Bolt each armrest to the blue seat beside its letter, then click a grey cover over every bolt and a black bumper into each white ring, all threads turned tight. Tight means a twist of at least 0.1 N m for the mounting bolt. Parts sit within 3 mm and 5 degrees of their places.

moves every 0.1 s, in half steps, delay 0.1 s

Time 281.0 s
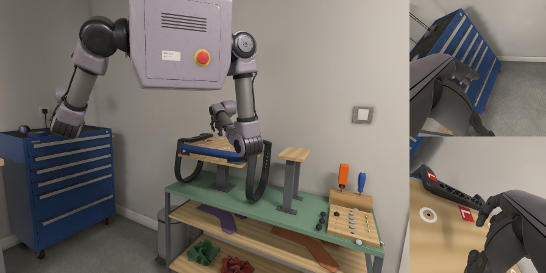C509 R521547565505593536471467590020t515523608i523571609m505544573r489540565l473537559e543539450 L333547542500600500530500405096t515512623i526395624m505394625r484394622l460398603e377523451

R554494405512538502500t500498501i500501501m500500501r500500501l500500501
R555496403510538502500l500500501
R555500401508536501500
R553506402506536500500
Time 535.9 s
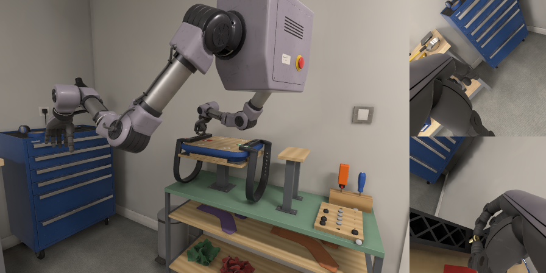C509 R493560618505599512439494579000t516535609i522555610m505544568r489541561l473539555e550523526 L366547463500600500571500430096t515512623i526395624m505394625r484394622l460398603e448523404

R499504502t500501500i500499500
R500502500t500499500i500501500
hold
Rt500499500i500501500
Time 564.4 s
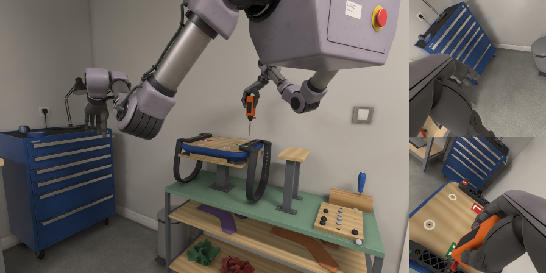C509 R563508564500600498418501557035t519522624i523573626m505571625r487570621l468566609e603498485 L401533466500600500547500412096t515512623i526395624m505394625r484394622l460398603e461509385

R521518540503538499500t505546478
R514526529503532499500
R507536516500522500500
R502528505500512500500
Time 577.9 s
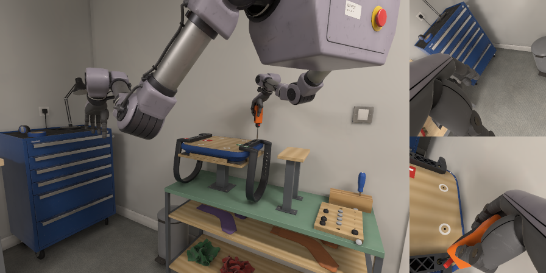C509 R580520593504600503458499591033t529524624i523573626m505569625r488563621l468566609e601490492 L401533466500600500547500412096t515512623i526395624m505394625r484394622l460398603e461509385

hold
hold
R502514494500502500500
hold
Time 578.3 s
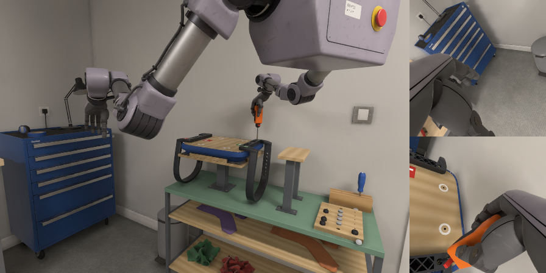C509 R580520593504600503458498591033t529524624i523573626m505569625r488563621l468566609e601490492 L401533466500600500547500412096t515512623i526395624m505394625r484394622l460398603e461509385

Rt497544480r500494498
hold
hold
hold
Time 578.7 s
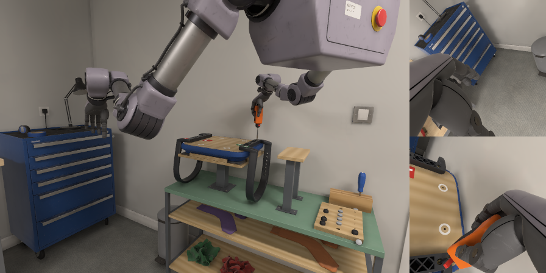C509 R580520593504600504459498591033t529524624i523573626m505569625r488563621l468566609e601490491 L401533466500600500547500412096t515512623i526395624m505394625r484394622l460398603e461509385

R501514496
hold
hold
R501514496
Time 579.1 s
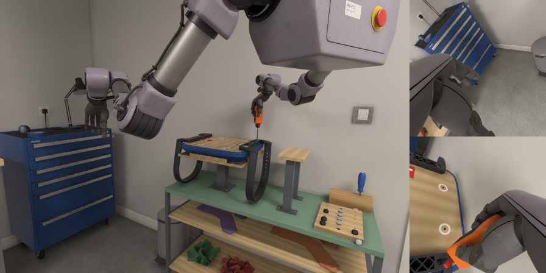C509 R580521593504600504459498591033t529524624i523573626m505569625r488563621l468566609e601490491 L401533466500600500547500412096t515512623i526395624m505394625r484394622l460398603e461509385

hold
R501514496
R501514496501502498500
hold
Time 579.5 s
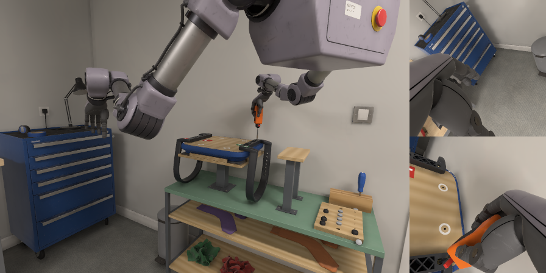C509 R581521593504600504459498591033t529524624i523573626m505569625r488563621l468566609e601490491 L401533466500600500547500412096t515512623i526395624m505394625r484394622l460398603e461509385

Rt496544480
hold
R501514496
R501514496498502499500
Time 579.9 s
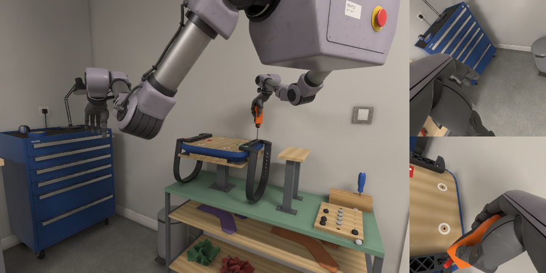C509 R581521593504600504459498591033t529524624i523573626m505569625r488563621l468566609e601490491 L401533466500600500547500412096t515512623i526395624m505394625r484394622l460398603e461509385

hold
hold
hold
R500514496
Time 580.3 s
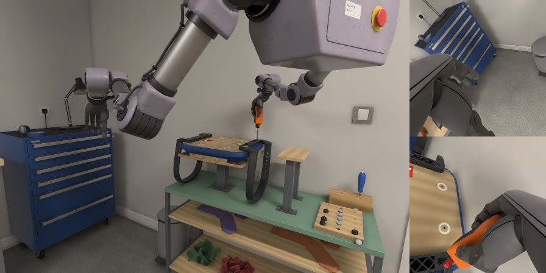C509 R581521593504600503460499592033t529524624i523573626m505569625r488563621l468566609e601490491 L401533466500600500547500412096t515512623i526395624m505394625r484394622l460398603e461509385

hold
R501514496
hold
R501514496
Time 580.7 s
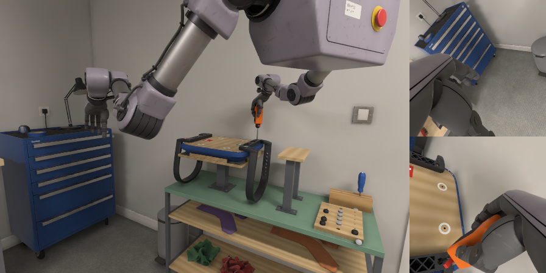C509 R581521593504600503460499592033t529524624i523573626m505569625r488563621l468566609e601490491 L401533466500600500547500412096t515512623i526395624m505394625r484394622l460398603e461509385

hold
R501514496500502500500
hold
hold
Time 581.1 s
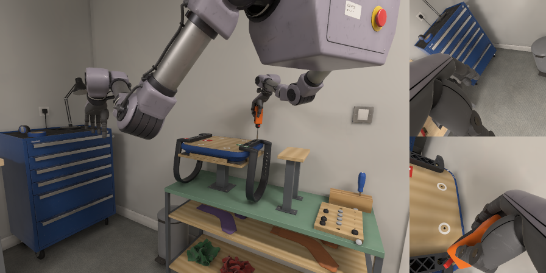C509 R581521593504600503461498592033t529524624i523573626m505569625r488563621l468566609e601490491 L401533466500600500547500412096t515512623i526395624m505394625r484394622l460398603e461509385

hold
Rt495544480r500493497
R501514496
hold
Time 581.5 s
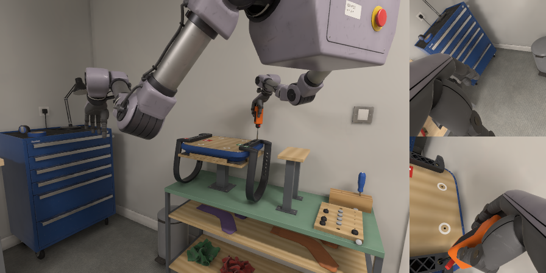C509 R580521593504600503460499592035t522521624i523572626m505570625r487567621l468566609e601490491 L401533466500600500547500412096t515512623i526395624m505394625r484394622l460398603e461509385

R501498498500500500500t503547478i498473491m500488496r500491497
Rt508548478i498476492m500489496r500491496
Rt512550477i498478493
R503500503t513550477r500489496
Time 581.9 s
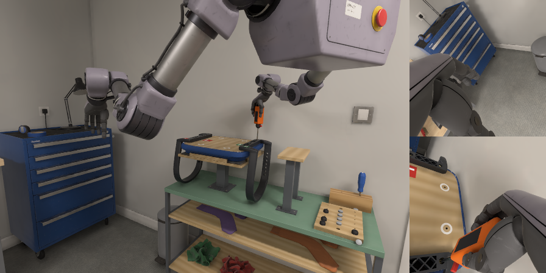C509 R580521592504600503458499591036t516520624i523570625m505571625r487571621l468566609e601490492 L401533466500600500547500412096t515512623i526395624m505394625r484394622l460398603e461509385

Rt514550476r500490497
R501500503
R501500503502498501500
R500500500502490501500
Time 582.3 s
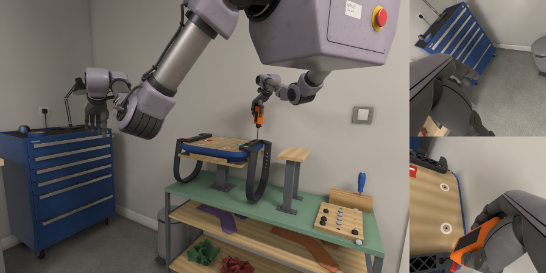C509 R580521592503600503456499590036t518520624i523570626m505571625r487571621l468566609e602490492 L401533466500600500547500412096t515512623i526395624m505394625r484394622l460398603e461509385

R500500500500486500500
R500500500500484500500t511549476i498475491m500487495r500491497
R500500500502482501500
R498500499502482501500
